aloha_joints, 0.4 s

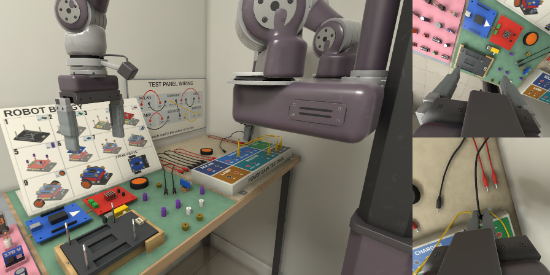R joints 20 50 30 91 -2 -5 -12, 443 -327 65, 20 -7 -98, -11 -99 5, 12. L joints 41 11 39 104 0 26 -24, 310 401 233, 1 0 -100, 30 -95 0, 94. Torso joints 830. Base. Camera -158 550 358, 68 -68 -27, -70 -71 1
[0.710, 0.192, 0.673, 1.822, 0.007, 0.446, -0.411, 1.00, 0.352, 0.876, 0.529, 1.595, -0.040, -0.079, -0.211, 0.13, 0.830, 0.000, 0.000, 0.000]

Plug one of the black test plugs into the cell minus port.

[0.709, 0.195, 0.673, 1.820, 0.007, 0.447, -0.410, 1.00, 0.355, 0.825, 0.536, 1.642, 0.023, -0.067, -0.272, 0.11, 0.830, 0.000, 0.000, 0.000]
